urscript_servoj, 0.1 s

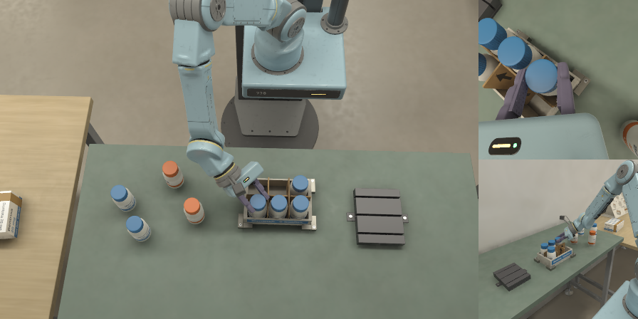R joints 44 41 28 114 72 40 26, 602 -67 100, 59 60 -54, 71 -71 0, 39. Torso joints 511. Camera 941 -65 1194, -39 -3 -92, -4 100 -2
servoj([0.7686, 0.7142, 0.4966, 1.9916, 1.2597, 0.7039, 0.4456])
rq_move(118)
set_torso([0.511])

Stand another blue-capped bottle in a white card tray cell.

servoj([0.7684, 0.7156, 0.4952, 1.9875, 1.2458, 0.7097, 0.4511])
rq_move(65)
